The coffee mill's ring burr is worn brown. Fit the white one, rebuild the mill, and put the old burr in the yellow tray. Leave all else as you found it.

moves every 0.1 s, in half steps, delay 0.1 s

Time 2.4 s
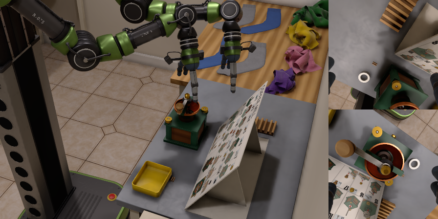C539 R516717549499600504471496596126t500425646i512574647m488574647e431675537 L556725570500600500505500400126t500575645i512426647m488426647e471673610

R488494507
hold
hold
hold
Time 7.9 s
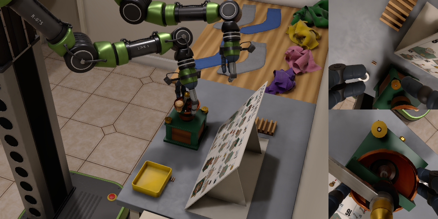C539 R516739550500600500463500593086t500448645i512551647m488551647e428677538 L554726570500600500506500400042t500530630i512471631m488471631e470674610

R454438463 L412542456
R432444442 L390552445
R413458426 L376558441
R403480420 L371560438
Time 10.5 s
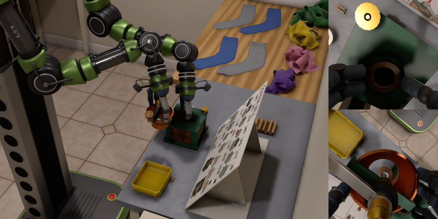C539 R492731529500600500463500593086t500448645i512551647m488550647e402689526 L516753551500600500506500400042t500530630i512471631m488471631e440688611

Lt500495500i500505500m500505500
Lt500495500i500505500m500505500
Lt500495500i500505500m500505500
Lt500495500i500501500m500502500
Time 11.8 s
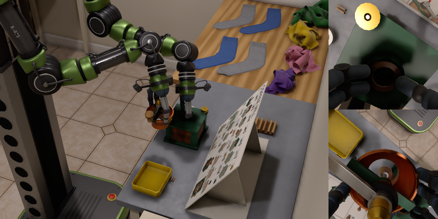C539 R492731529500600500463500593086t500448645i512551647m488550647e402689526 L516753551500600500506500400030t500524630i512476631m488477631e440688611

L498474501
L500464503
L506456508502498499500
L524456526502492499500
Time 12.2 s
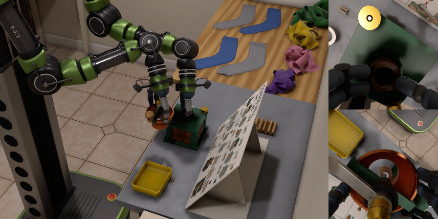C539 R492731529500600500463500593086t500448645i512551647m488550647e402689526 L516749551500600500506500400030t500524630i512476631m488477631e440688612

L545462546500484500500
L569476568500476500500
L586492582500468500500
L594516586500464500500
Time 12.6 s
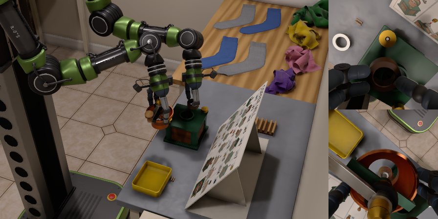C539 R492731529500600500463500593086t500448645i512551647m488550647e402689526 L523744559500600500515500401030t500524630i512476631m488477631e442687612

L595540580502462499500
L588570565502462499500
L579592549502462499500
L571606535502462499500
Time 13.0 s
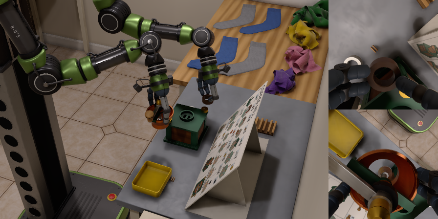C539 R492731529500600500463500593086t500448645i512551647m488550647e402689526 L538751571499600500535500406030t500524630i512476631m488477631e449685614

L560612526500464497500
L545600517500472497500
L531584513500478497500
L516558507
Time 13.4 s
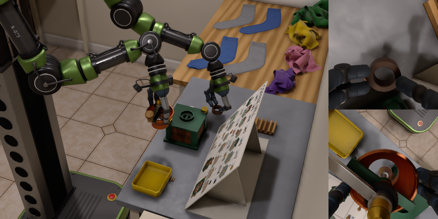C539 R492731529500600500463500593086t500448645i512551647m488550647e402689526 L548768575499600500551501414030t500524630i512476631m488477631e461679612

L505538503
L498520501
hold
hold
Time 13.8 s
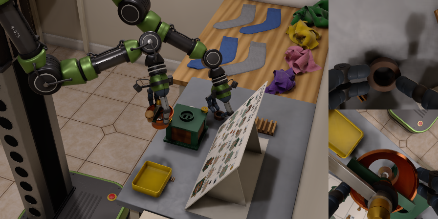C539 R492731529500600500463500593086t500448645i512551647m488550647e402689526 L550775576500600500555500416030t500524630i512476631m488477631e468675610

hold
Rt500539494i500468496m500468496
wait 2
Lt500496498i500504498m500504498
Lt500501500i500501500m500501500
L497498500t500502500i500498500m500498500
Lt500503500i500497500m500497500
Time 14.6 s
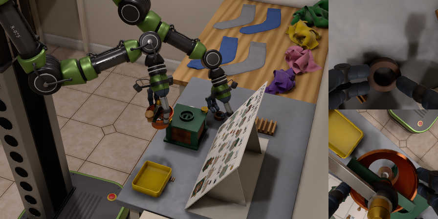C539 R492731529500600500463500593086t500448645i512551647m488551647e402689526 L550775576500600500555500416030t500524630i512476631m488477631e469674610

Lt500504500i500495500m500495500
Lt500505500i500495500m500495500
hold
hold
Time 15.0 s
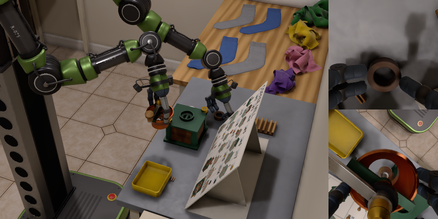C539 R492731529500600500463500593086t500448645i512551647m488551647e402689526 L550776576500600500555500416040t500529630i512472631m488472631e469674610

Li500500499
hold
L497492500
L496486501
L485474504t500502500i500498500m500498500
L468462511497500500500
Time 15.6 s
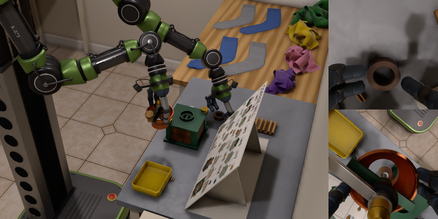C539 R492731529500600500463500593086t500448645i512551647m488551647e402689526 L550775576500600500555500416042t500530630i512471630m488471631e468675610

L438456523497498500500
L403462536
L377472542
L368486541
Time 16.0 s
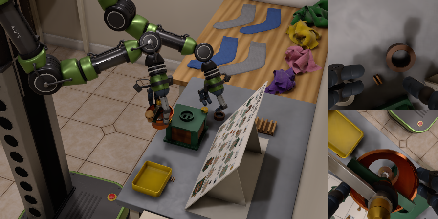C539 R492731529500600500463500593086t500448645i512551647m488551647e402689526 L541769579500600499555499417046t500532630i512469630m488469631e454683615

L386492532503500500500
L417498519
L451500510503502500500
hold
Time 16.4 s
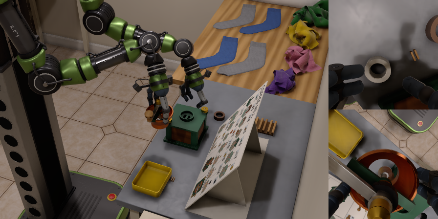C539 R491731529500600500463500593086t500448645i512551647m488551647e402689526 L524767584501600500555500417046t500532630i512469630m488469631e434690620

L490500500
hold
R496496501
hold
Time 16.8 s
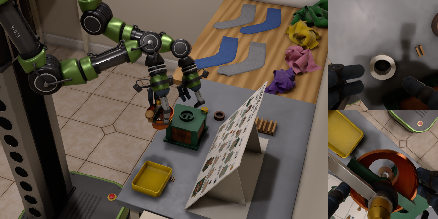C539 R492731529500600500463500593086t500448645i512551647m488551647e402689526 L522768584500600500555500416046t500532630i512469630m488469631e431690621

hold
hold
hold
L497506500
L496514501
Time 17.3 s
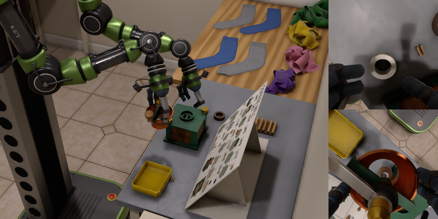C539 R492731529500600500463500593086t500448645i512551647m488551647e402689526 L522768584500600500555500416046t500532630i512469630m488469631e431690621

L494526502
L494536502
L494538502
L496534501
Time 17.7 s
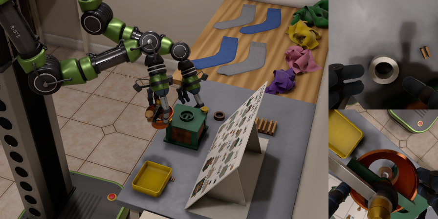C539 R492731529500600500463500593086t500448645i512551647m488551647e402689526 L521772584500600501555500416046t500532630i512469630m488469631e432690621

L496522501
L497512500
hold
hold
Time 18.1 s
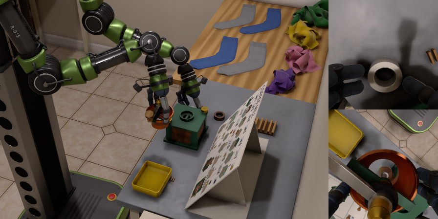C539 R492731529500600500463500593086t500448645i512551647m488551647e402689526 L521776584500600500555500416046t500532630i512469630m488469631e433690620

hold
Lt500496500i500504500m500505500
Lt500495500i500505500
Lt500495500m500506500
Lt500495500i500505500m500506500
Lt500495500i500505500m500505500
